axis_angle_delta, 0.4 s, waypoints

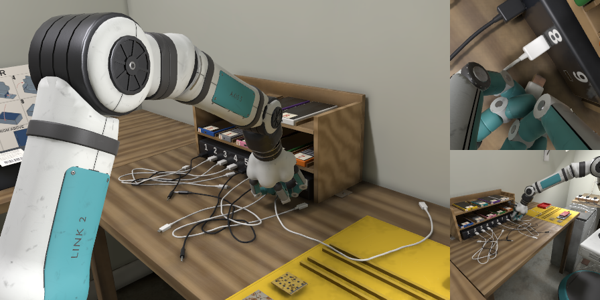R 624 349 16, 36 29 -89, 24 -95 -21, 13, tips 0 -13 133, -21 7 90, 8 15 132, 14 1 115, 9 -9 116. Base. Camera 103 -381 459, 45 83 -34, 86 -50 -7

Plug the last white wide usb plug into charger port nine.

position: -3.4 -2.1 0.6; rotation: -0.15 -0.05 -0.99 6.6; gripper: 0.0; thumb: 0.0 0.6 -0.6; index: 0.1 0.0 0.3; middle: -0.4 -0.8 -0.5; ring: -0.1 -0.6 -0.5; little: 0.2 0.5 -0.5
base: 0.0 0.0 0.0
